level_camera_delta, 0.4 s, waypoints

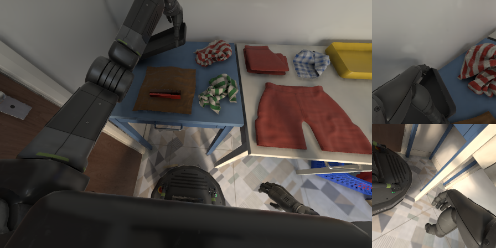R 380 703 -73, 4 100 -7, -50 9 86, 50, tips 15 14 124, 21 79 125, 4 79 125, -13 79 122, -27 82 110. L -38 338 596, 4 100 0, -8 0 -100, 96, tips 16 26 116, 21 -117 117, 5 -115 120, -12 -115 118, -29 -110 98. Base. Head 5 55. Camera 1226, -2 91 42, 100 2 0

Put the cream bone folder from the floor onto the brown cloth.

R500500500500500500500t500500500i500500500m500500500r500500500l500500500 L507547501502500518500t493482506i500521507m500514502r500508503l500500500 B500500500
